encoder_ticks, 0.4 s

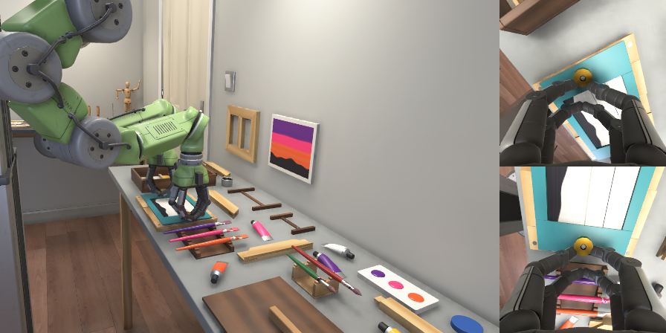R joints -30 -51 82 67 41 -120 63, 333 -55 36, 0 0 -100, 99 15 0, 16, tips 18 -15 146, 18 18 146, -18 5 142, -18 -5 142. L joints -7 -36 39 108 58 -145 -143, 318 161 37, -1 0 -100, 88 -47 0, 12, tips 17 13 144, 18 -15 146, -18 -5 141, -18 5 141. Torso joints 729. Base. Camera 5 -923 419, 49 84 -25, 87 -49 7
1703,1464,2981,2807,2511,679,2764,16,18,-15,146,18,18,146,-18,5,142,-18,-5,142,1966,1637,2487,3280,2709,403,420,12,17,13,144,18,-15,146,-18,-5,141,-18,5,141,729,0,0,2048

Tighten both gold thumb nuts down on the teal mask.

1699,1466,2983,2806,2515,678,2764,1,19,11,133,16,-20,124,-18,-20,125,-18,20,126,1951,1630,2493,3282,2705,401,434,14,17,14,144,18,-16,146,-18,-6,141,-18,6,141,729,0,0,2048
